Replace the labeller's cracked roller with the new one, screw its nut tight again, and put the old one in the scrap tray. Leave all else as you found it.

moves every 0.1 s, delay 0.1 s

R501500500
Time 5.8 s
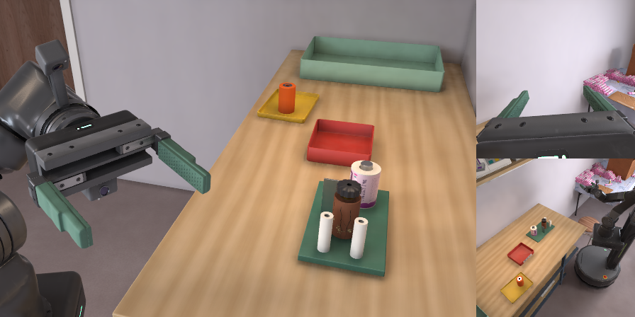C530 R485563334567511426426500433110e371508395

B500504502
B499514506
B498528512
B496541518
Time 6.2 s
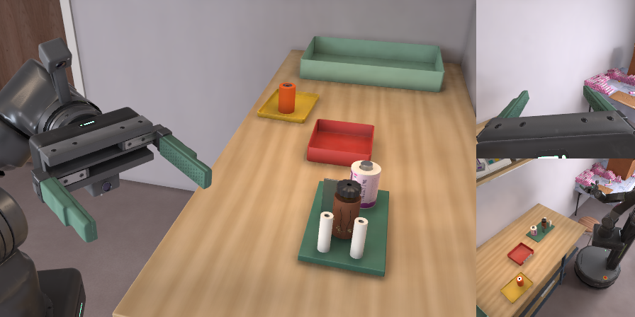C530 R485563341568511428427500431110e370508400

B495551523
B494558526
R500500501 B494561528
B494561528
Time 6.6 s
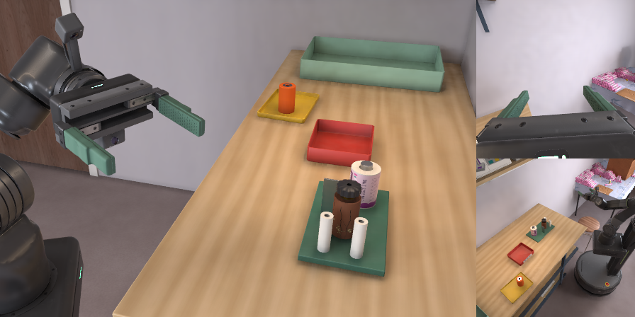C530 R482563367573511432432500427110e364508416

B494557526
B495550523
B496541519
B498529513
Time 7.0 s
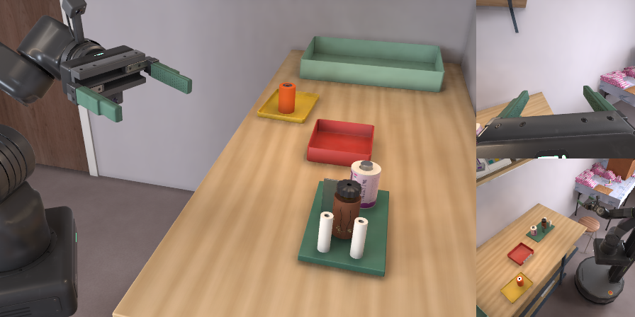C530 R475563400578511438438500422110e353508441

B499515506
hold
hold
hold
